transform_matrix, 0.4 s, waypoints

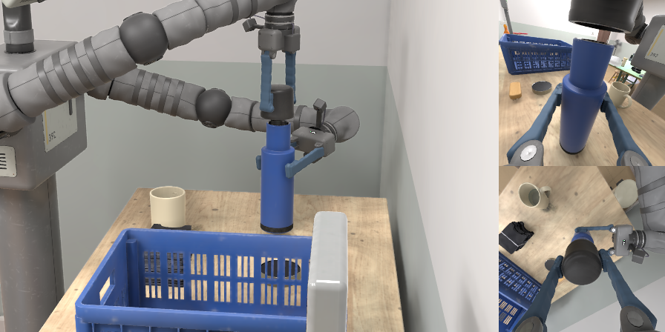R 592 62 1205, 0 0 -100, 43 90 0, 71. L 591 59 1055, -49 -85 -18, -87 50 0, 70. Camera 880 -1697 1656, -19 93 -32, 98 20 0
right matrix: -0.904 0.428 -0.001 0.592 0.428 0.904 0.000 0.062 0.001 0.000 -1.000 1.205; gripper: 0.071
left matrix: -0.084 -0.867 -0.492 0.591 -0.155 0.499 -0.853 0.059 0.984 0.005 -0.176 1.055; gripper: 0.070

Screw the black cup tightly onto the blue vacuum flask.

right matrix: -0.906 0.424 -0.004 0.592 0.424 0.906 -0.002 0.062 0.003 -0.003 -1.000 1.203; gripper: 0.061
left gripper: 0.061
